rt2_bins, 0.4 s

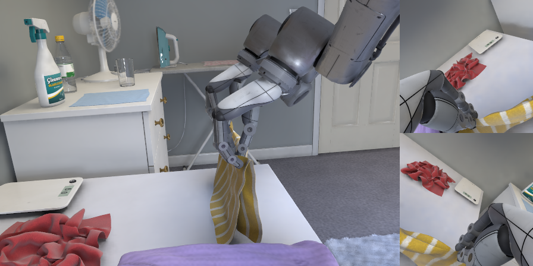R 582 -133 356, 2 1 -100, 100 -4 2, 0, tips 18 45 133, 26 56 136, 9 57 136, -11 52 132. L 590 108 356, 2 0 -100, -100 4 -2, 0, tips 18 -46 135, 26 -55 136, 2 -52 135, -12 -51 131. Base. Camera 677 683 581, -4 -96 -29, -100 6 -6

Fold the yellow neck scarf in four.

0 118 128 148 128 123 127 255 128 128 128 128 128 128 128 128 128 128 128 128 120 129 148 128 123 127 255 128 128 128 128 128 128 128 128 128 128 128 128 128 128 128
